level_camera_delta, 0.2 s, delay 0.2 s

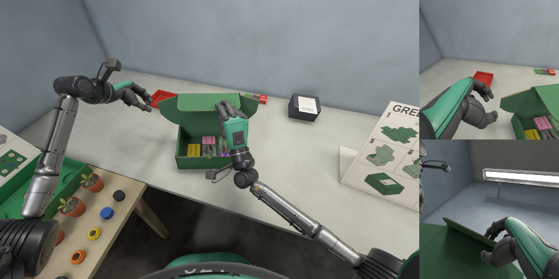R 35 363 424, -30 9 95, 0 -100 10, 28, tips 15 25 125, 24 67 125, 6 68 126, -10 41 66, -22 39 59. L -214 376 474, 56 82 12, 20 0 -98, 28, tips 15 -25 124, 23 -68 125, 6 -69 125, -10 -40 66, -22 -39 60. Base. Head -3 46. Camera 575, 0 76 64, 100 0 0

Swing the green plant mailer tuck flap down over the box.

R519487464489499499499t500499500i500501500m500497499r500500500l500500500 L500500500500500500501t500501499i500500500m500500500r500500500l500500500 B500500500
